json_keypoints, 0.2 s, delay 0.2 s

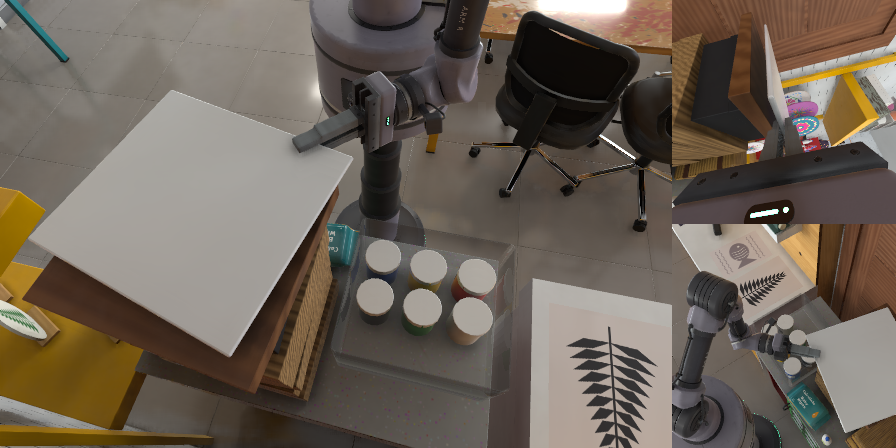R 464 -45 1392, 68 -73 0, 0 0 100, 6. Camera 814 124 1841, -45 -18 -87, -24 97 -7
{"arm": {"points": [382.6, 43.0, 1392.0, 464.3, -45.1, 1379.4, 464.1, -45.0, 1405.6]}}

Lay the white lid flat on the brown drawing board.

{"arm": {"points": [385.2, 35.0, 1366.7, 466.3, -53.4, 1357.5, 466.2, -53.4, 1377.5]}}
